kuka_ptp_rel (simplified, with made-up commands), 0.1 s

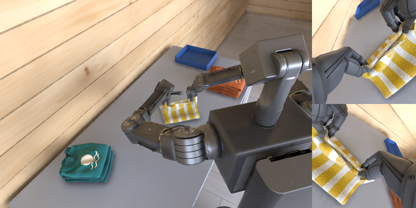R joints 89 11 -116 75 61 -51 76, 607 1 98, -8 0 -100, 99 11 -8, 0, tips 14 33 105, 18 46 106, 4 44 105, -10 39 102, -23 41 92. L joints 56 33 -64 85 42 -66 39, 611 140 98, -8 1 -100, -98 17 8, 0, tips 14 -34 104, 18 -45 106, 4 -42 104, -11 -38 102, -23 -40 92. Torso joints 763. Base. Camera -308 375 981, 72 -13 -68, -22 -97 -5

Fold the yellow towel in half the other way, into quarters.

R: PTP_REL {A1 -1.01, A2 -0.91, A3 0.14, A4 -2.77, A5 1.05, A6 0.81, A7 -1.96}
L: PTP_REL {A1 -0.02, A2 -1.05, A3 -0.04, A4 -2.52, A5 0.39, A6 1.20, A7 -1.15}
